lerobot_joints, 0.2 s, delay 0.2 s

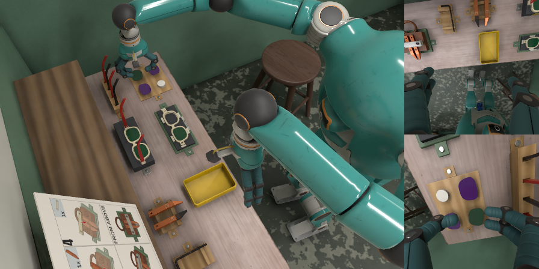R joints 105 67 -66 55 90 -95 14, 640 -401 61, -2 -1 -100, 100 -3 -2, 40, tips 0 -29 130, 12 28 131, -12 28 131. L joints 144 62 -85 94 -62 98 -26, 493 116 243, 0 0 -100, 0 -100 0, 126, tips 0 75 145, 12 -74 147, -12 -74 147. Torso joints 361. Base. Camera 677 396 934, -16 -49 -86, -95 31 0
{"right_j1.pos": 105.2, "right_j2.pos": 67.0, "right_j3.pos": -65.9, "right_j4.pos": 54.8, "right_j5.pos": 89.8, "right_j6.pos": -95.4, "right_j7.pos": 13.7, "right_grip.pos": 32, "right_thumb_x.pos": 0.0, "right_thumb_y.pos": -29.3, "right_thumb_z.pos": 129.6, "right_index_x.pos": 11.5, "right_index_y.pos": 28.1, "right_index_z.pos": 130.5, "right_middle_x.pos": -11.5, "right_middle_y.pos": 27.7, "right_middle_z.pos": 130.5, "left_j1.pos": 143.5, "left_j2.pos": 61.8, "left_j3.pos": -85.2, "left_j4.pos": 93.7, "left_j5.pos": -61.7, "left_j6.pos": 97.6, "left_j7.pos": -26.1, "left_grip.pos": 100, "left_thumb_x.pos": 0.0, "left_thumb_y.pos": 75.1, "left_thumb_z.pos": 145.4, "left_index_x.pos": 11.5, "left_index_y.pos": -74.0, "left_index_z.pos": 146.6, "left_middle_x.pos": -11.5, "left_middle_y.pos": -74.0, "left_middle_z.pos": 146.6, "t1.pos": 360.8, "forward.pos": 0.0, "left.pos": 0.0, "turn_left.pos": 0.0}

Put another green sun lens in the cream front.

{"right_j1.pos": 103.7, "right_j2.pos": 65.0, "right_j3.pos": -65.7, "right_j4.pos": 46.4, "right_j5.pos": 88.5, "right_j6.pos": -93.2, "right_j7.pos": 7.9, "right_grip.pos": 32, "right_thumb_x.pos": 0.0, "right_thumb_y.pos": -29.5, "right_thumb_z.pos": 129.5, "right_index_x.pos": 11.5, "right_index_y.pos": 28.2, "right_index_z.pos": 130.5, "right_middle_x.pos": -11.5, "right_middle_y.pos": 27.9, "right_middle_z.pos": 130.5, "left_j1.pos": 143.5, "left_j2.pos": 61.8, "left_j3.pos": -85.2, "left_j4.pos": 93.8, "left_j5.pos": -61.7, "left_j6.pos": 97.6, "left_j7.pos": -26.1, "left_grip.pos": 100, "left_thumb_x.pos": 0.0, "left_thumb_y.pos": 75.1, "left_thumb_z.pos": 145.4, "left_index_x.pos": 11.5, "left_index_y.pos": -74.0, "left_index_z.pos": 146.6, "left_middle_x.pos": -11.5, "left_middle_y.pos": -74.0, "left_middle_z.pos": 146.6, "t1.pos": 360.8, "forward.pos": 0.2, "left.pos": 0.1, "turn_left.pos": 0.0}
